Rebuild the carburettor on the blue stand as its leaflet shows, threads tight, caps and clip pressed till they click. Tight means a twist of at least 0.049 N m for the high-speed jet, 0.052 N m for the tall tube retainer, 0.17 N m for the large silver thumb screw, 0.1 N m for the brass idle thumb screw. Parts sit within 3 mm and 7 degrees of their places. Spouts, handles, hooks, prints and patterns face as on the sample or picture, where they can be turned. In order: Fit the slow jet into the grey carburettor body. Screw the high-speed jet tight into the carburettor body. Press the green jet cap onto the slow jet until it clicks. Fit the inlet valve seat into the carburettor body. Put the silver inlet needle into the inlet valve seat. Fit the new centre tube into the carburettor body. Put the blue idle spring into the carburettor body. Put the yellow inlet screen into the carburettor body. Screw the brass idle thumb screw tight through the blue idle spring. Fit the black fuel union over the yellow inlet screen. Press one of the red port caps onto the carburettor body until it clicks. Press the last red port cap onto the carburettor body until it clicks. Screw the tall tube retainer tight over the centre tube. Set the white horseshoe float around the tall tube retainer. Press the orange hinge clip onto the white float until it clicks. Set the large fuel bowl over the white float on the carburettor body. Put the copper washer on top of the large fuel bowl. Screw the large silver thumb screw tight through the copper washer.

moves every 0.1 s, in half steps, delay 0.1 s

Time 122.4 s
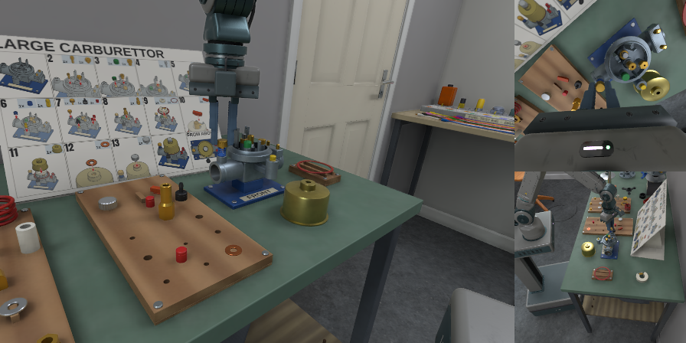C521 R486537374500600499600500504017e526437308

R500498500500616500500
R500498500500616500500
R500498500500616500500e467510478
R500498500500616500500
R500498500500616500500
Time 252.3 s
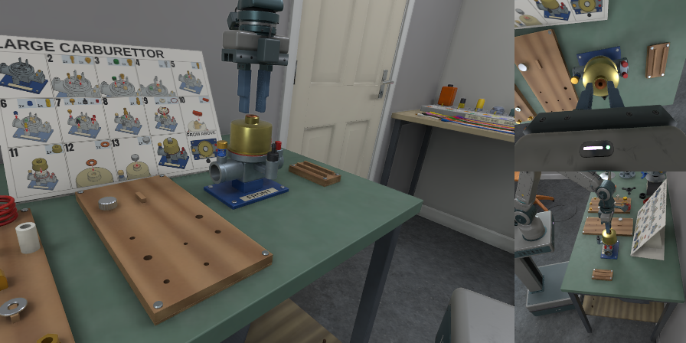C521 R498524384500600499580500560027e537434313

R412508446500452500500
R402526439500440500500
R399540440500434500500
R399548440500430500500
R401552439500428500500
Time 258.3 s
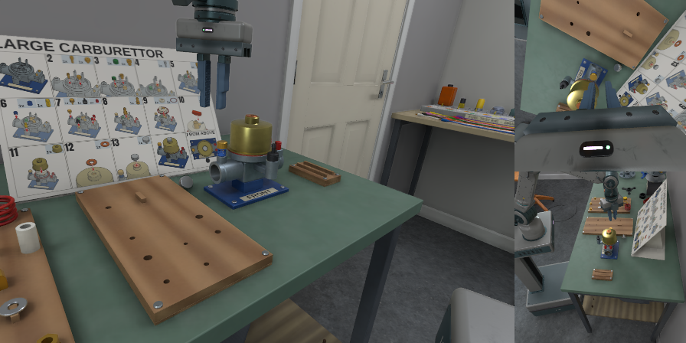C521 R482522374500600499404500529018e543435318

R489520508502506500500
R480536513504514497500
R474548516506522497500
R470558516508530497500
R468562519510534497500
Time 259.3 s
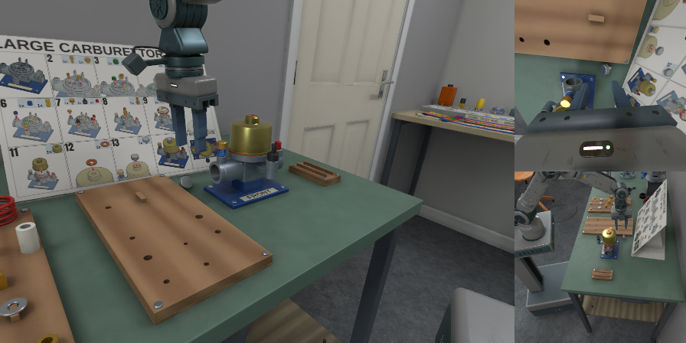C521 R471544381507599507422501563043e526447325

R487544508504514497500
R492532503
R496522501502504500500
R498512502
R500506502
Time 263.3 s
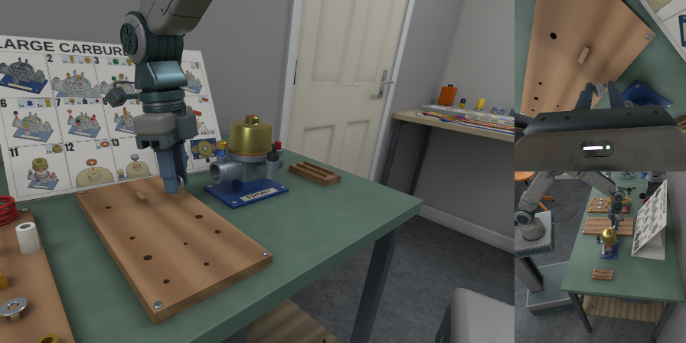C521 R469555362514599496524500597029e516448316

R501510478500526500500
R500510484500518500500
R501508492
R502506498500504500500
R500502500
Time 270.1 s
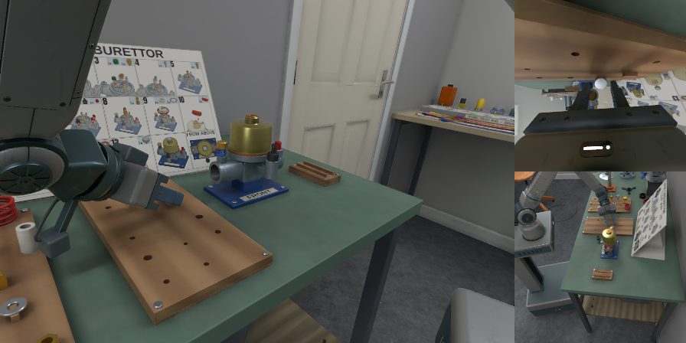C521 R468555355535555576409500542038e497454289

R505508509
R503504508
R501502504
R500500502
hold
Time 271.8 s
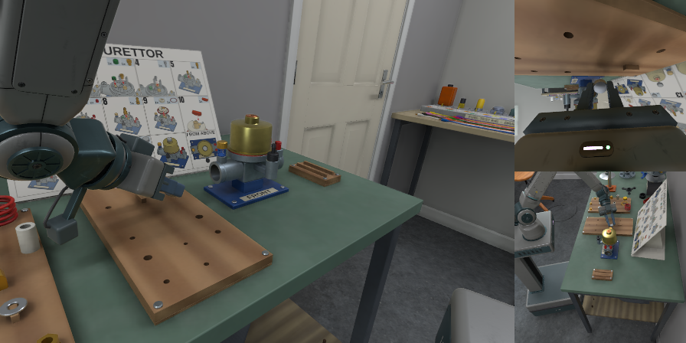C521 R469552357535556575409500542024e499452290

R524440525479488509500
R538428539465482513500
R547424550454476517500
R554426551446474516500
R553432549443472514500
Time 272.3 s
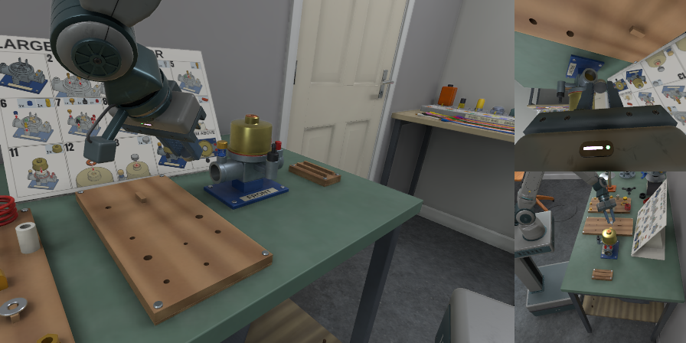C521 R477535366518578560404501528024e528432297

R551438549443470512500
R556442551443470508500
R557448548446472506500
R553460545452476503500
R546474538464480501500
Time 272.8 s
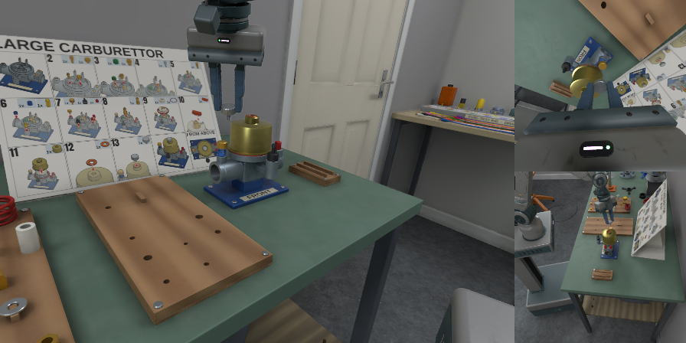C521 R490521377502597522400501506024e544429306

R539488533474486500500
R527502522482490501500
R516512514490494499500
R509514507496498499500
R502510502
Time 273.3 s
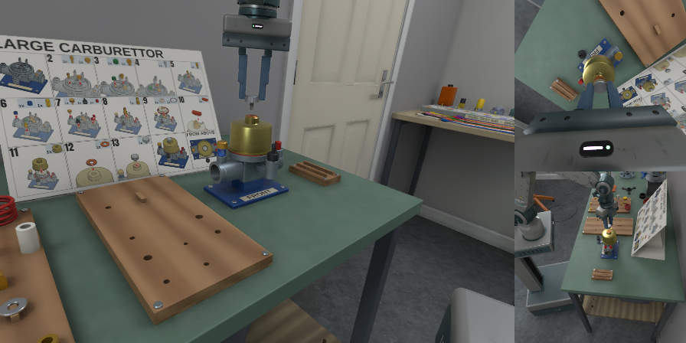C521 R498519385500600500400500494024e547433317

R502504500498500500500
R500502500
hold
hold
hold
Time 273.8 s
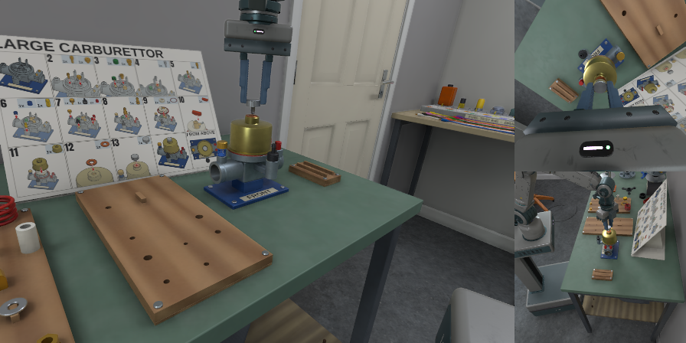C521 R499520385500600499400500494024e547434318

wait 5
R500500500
R500502498
R500508498
R500510500
R500512500
R500514500
R500500500
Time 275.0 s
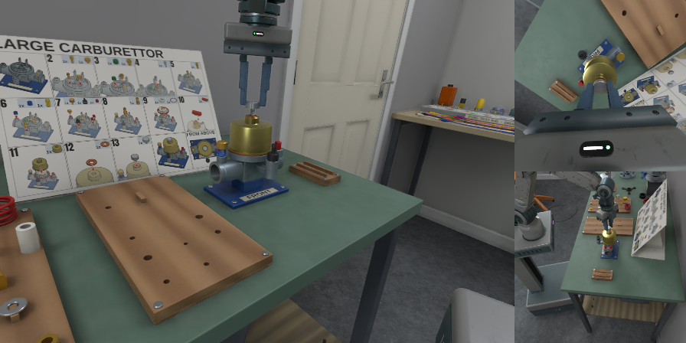C521 R499521385500600499400500494024e547434318

hold
hold
hold
hold
hold
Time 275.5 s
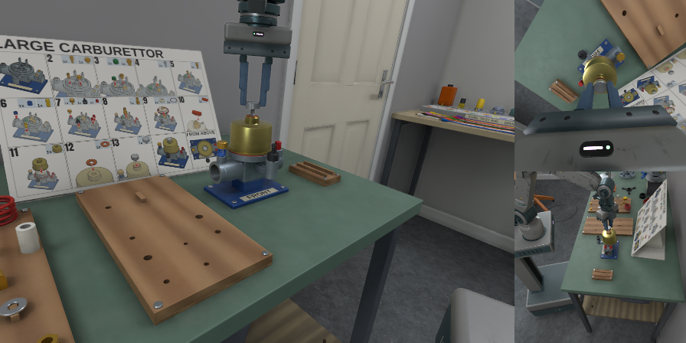C521 R498521385500600499400500494024e547434318

R500496500
R500494500
hold
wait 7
R498500502
R498504502
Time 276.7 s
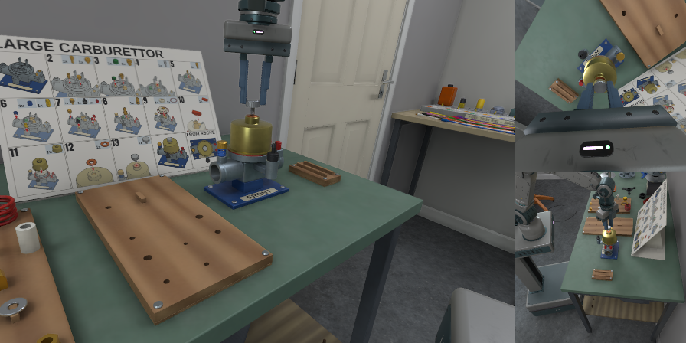C521 R498520385500600499400500494024e547434318

R500508500
R500510500502498500500
R500510500
R500510500500500500500
R500510500
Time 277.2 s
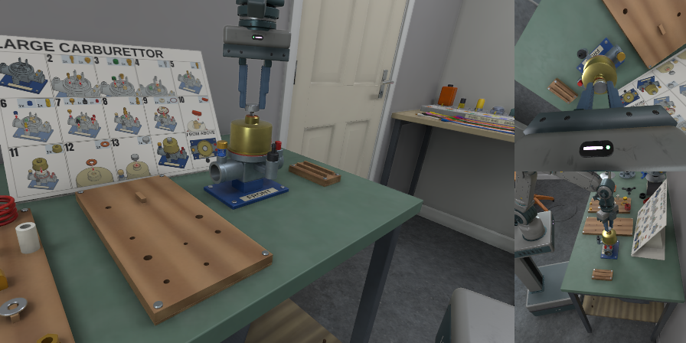C521 R498523385500600500400500493024e547434318

R502510500
R500510498
R500510500
R500500500
hold
hold
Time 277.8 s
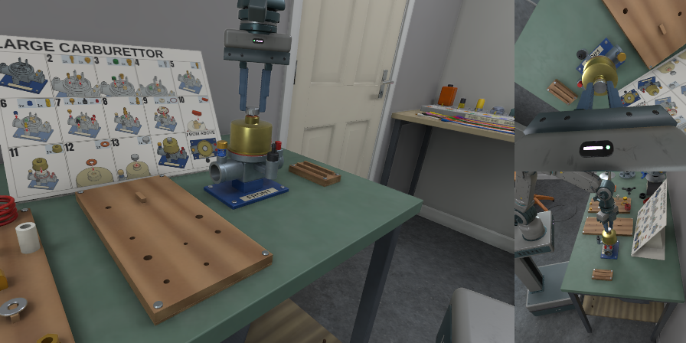C521 R498524385500600499400500494024e547434319

hold
hold
hold
R498500500500546498500
R498500500500592498500
R498500500500614498500
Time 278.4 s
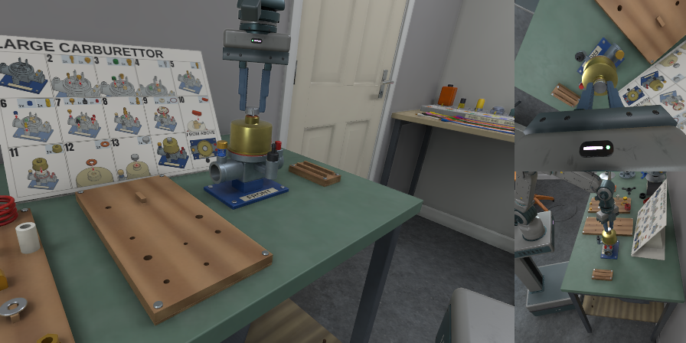C521 R499524385500600499401500514024e546434318

R498500500500616498500
R498500500500616498500
R498500500500618498500
R498500500500618498500
R498500500500616500500
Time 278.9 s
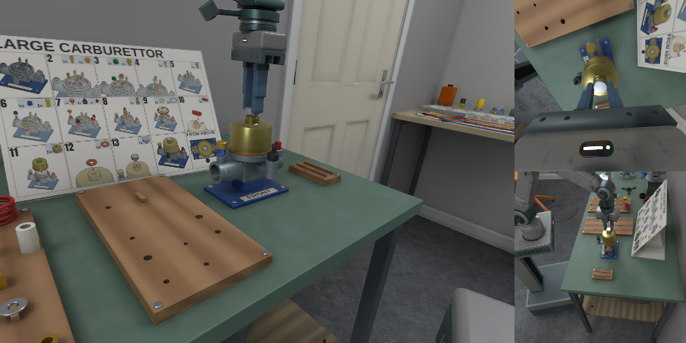C521 R499524385500600499460501592024e542434315

R498500500500616500500
R498500500500618500500
R498500500500618500500
R498500500500616500500
R498500500500616500500
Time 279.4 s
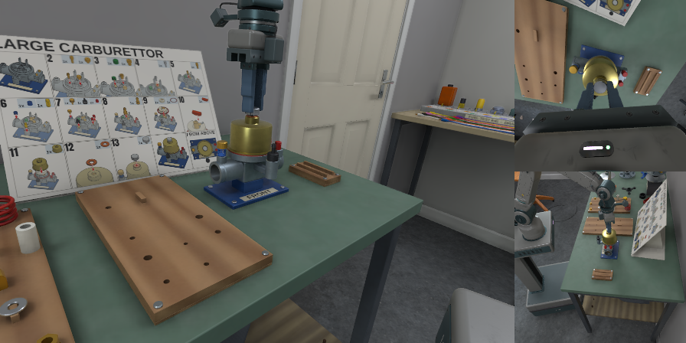C521 R499524385501600499558500581024e537434313

R500500500500616500500
R500500500502616500500
R500500500502616500500
R500500500500618500500
R500500500500618500500
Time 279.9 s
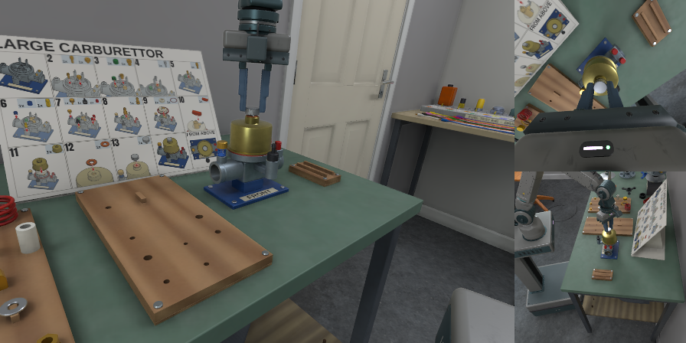C521 R499524385501600499600499492024e532435310

R500500500502616500500e471508484
R500500500502616500500
R500498500502616500500
R500498500502616500500
R500498500502616500500
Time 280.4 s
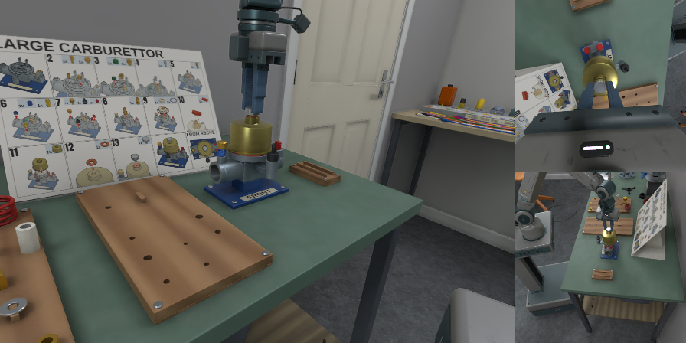C521 R498524385500600499544499410024e525437307

R500498500502616500500
R500498498502616500500
R500498498502608500500
R500498498502572500500
R500498498502522500510
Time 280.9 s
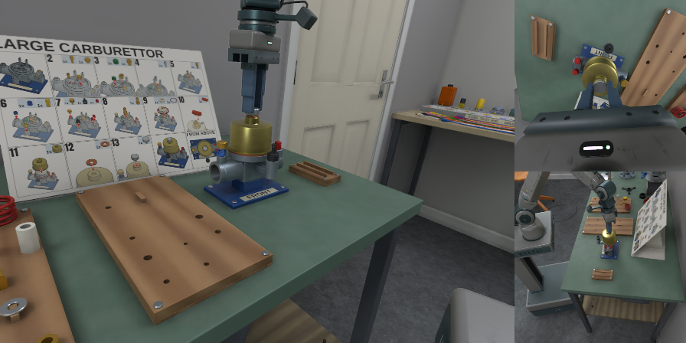C521 R499524385500600499450499413024e518440304

R500498498500460500507
R500500500500410500500
R502500502500386500500
R502500500500382500500
R500500500500382500500
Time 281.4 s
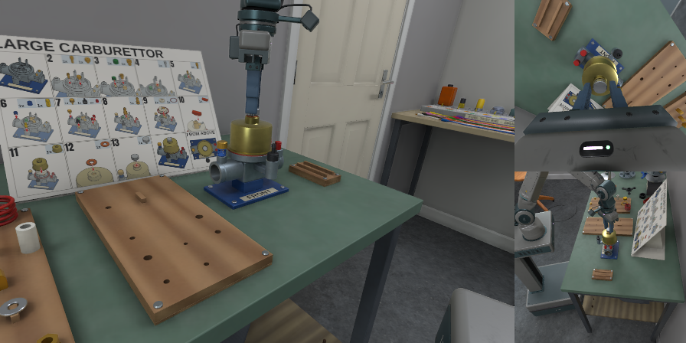C521 R499524385500600499504499400033e521439305

R500500500500382500500
R500500502500382500500
R500500500500382500500
R500500500500382500500
R500500500500384500500
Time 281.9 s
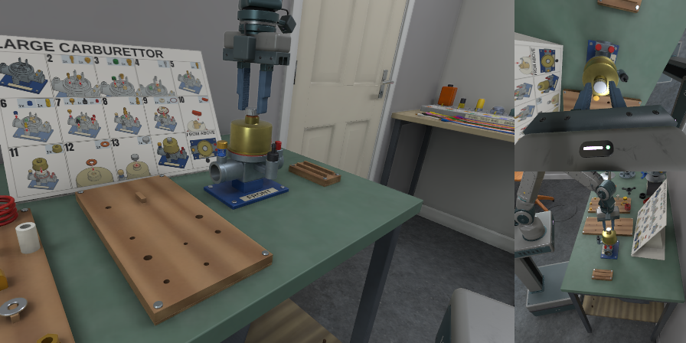C521 R498524385500600499588499453031e528436308

R502500500500384500500
R500500500500382500500e516496510
R500500502500382500500
R498500500500382500500
R500500500500382498500
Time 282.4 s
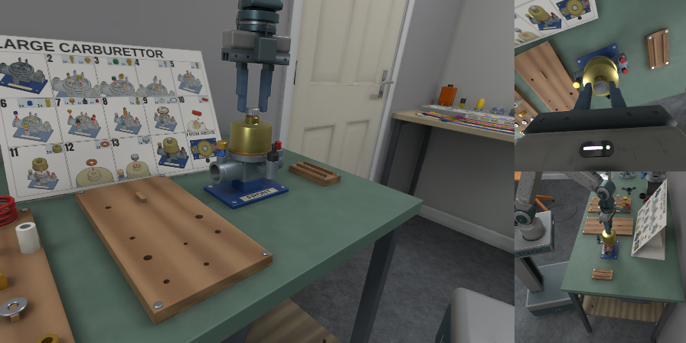C521 R498524385500600500585500552031e534435311

R500500500500382498500
R500500500500384500500
R500500500498384500500
R500500500498382500500
R498500500500382500500
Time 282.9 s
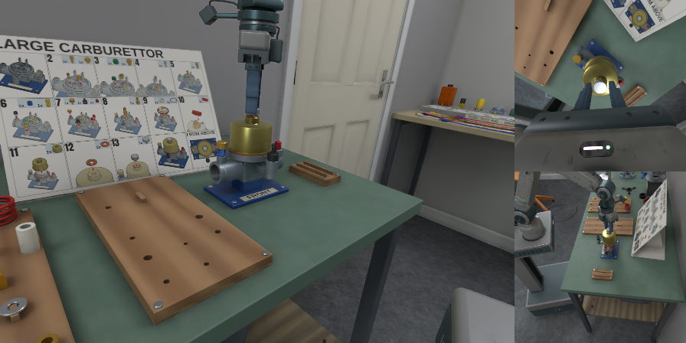C521 R498524385501600499498501600031e539434314

R500500500500382500500
R500500500500382500500
R500500500500382500500
R500500500500382500500
R500500498500384500500
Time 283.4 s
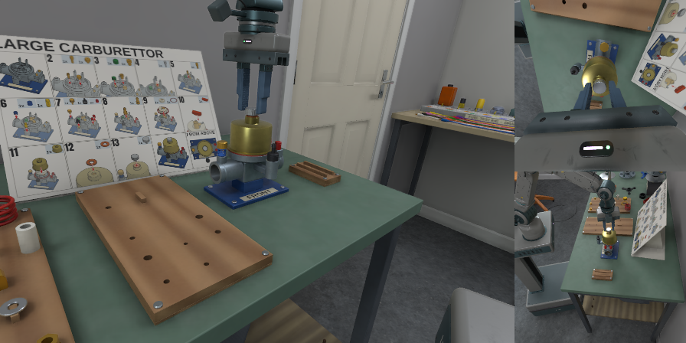C521 R498524385501600499413501549031e544434317

R500500500500390500500
R500500500500428500500
hold
R500500500500496500500
R500500500
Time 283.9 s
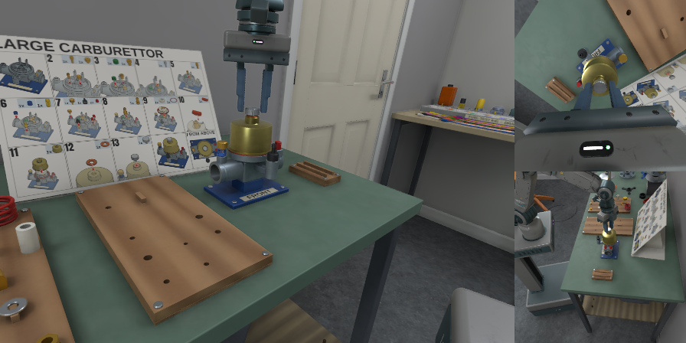C521 R498524385501600500401501488031e547434319

R500500500500508500488
R500500500500546500500
R498500500500588500500
R498500500500614500500
R498500500500618500494
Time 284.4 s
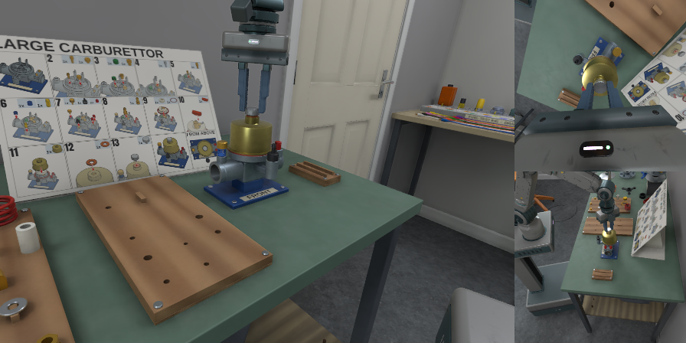C521 R499524385501600499404501528024e546434318

R498500500500618500500
R498500500500618500500
R498500500500618500500
R498500500502618500500
R498500500502618500500
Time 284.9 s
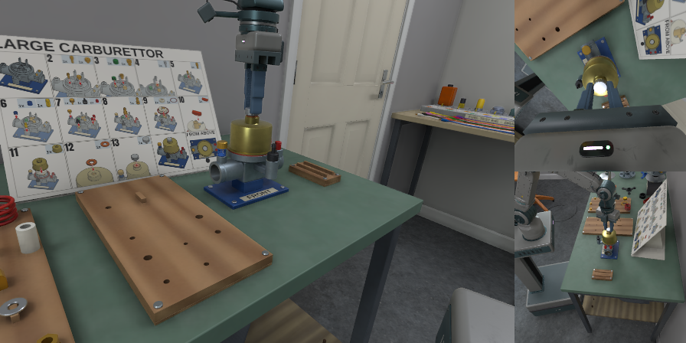C521 R499524385501600499476501597024e541434316

R498500500500618500500
R498500500502616500500
R498500500502618500500e473502484
R500500502502618500500
R500500502502618500500
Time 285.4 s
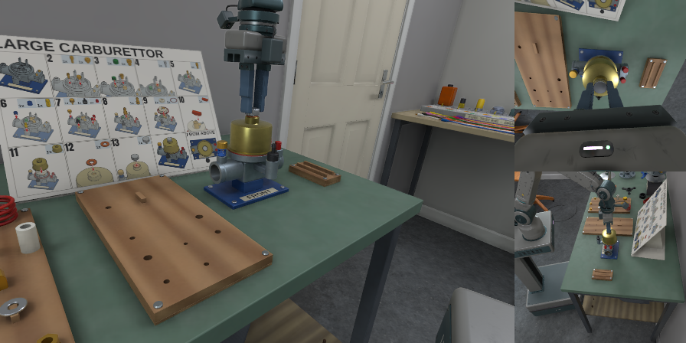C521 R499524385500600499579500562024e535435312

R500500502502618500500
R500498500502618500500
R500498500502618500500
R500498500502618500500
R500498500500618500500
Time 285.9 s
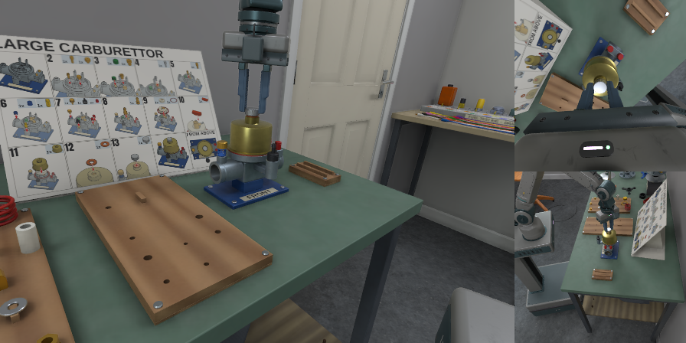C521 R499524385500600499596500473024e531435309

R500498500500616500500
R500498500500616500500
R500498500500618500500
R500498500500618498500
R500498498500618498500
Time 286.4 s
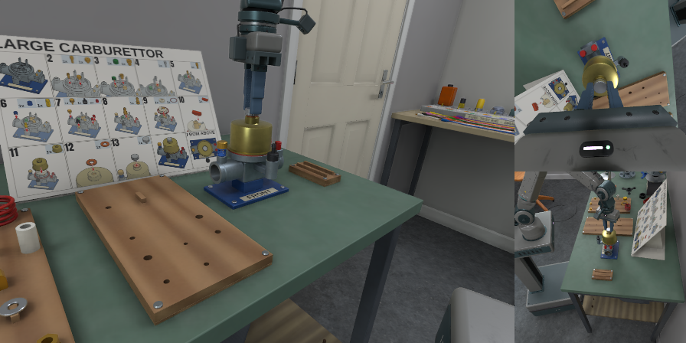C521 R498524385500600499526499403024e524437306

R500498498500618500500e463518483
R500498498500610500500
R500498498500572500500
R500498498500522500510
R500498498500458500507
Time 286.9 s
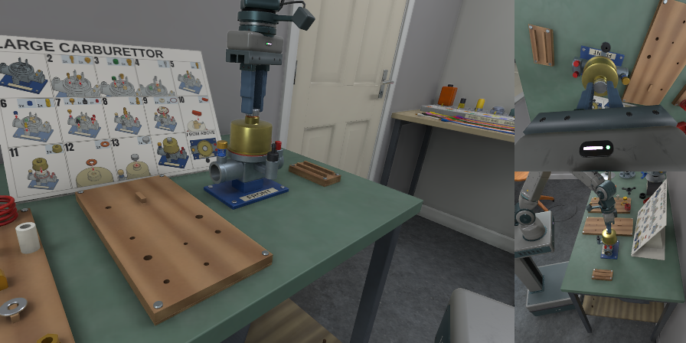C521 R499524385500600499445499416027e516441303

R500500500500410500500
R502500502500386500500
R502500502500382500500
R500500500500382500500
R500500500500382498500
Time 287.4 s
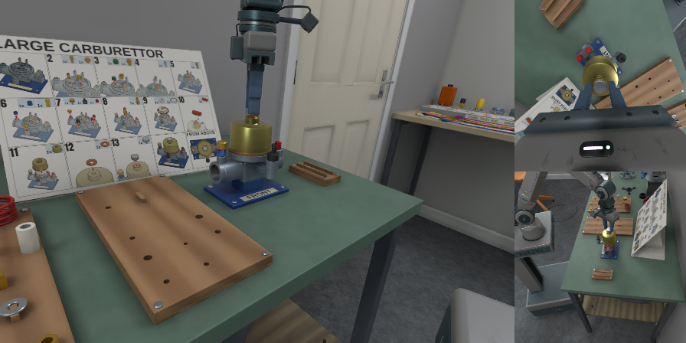C521 R498524385500600500524500403031e522438305

R500500500500384498500
R500500500498384500500
R500500500498382500500
R500500502500382500500
R500500500500382500500
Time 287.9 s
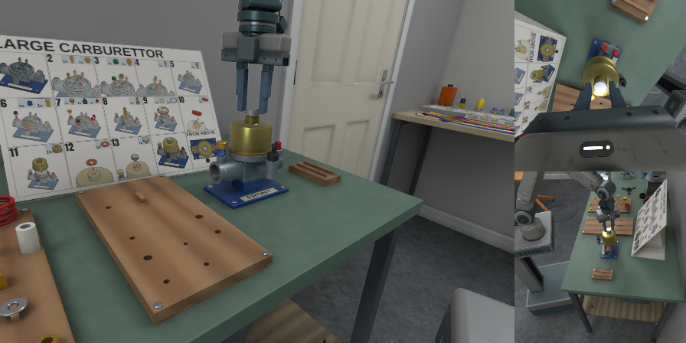C521 R498524385500600499596499472031e529436309

R500500500500382500500
R500500500500382500500
R500500500500384500500
R500500500498384500500
R500500502498382498500
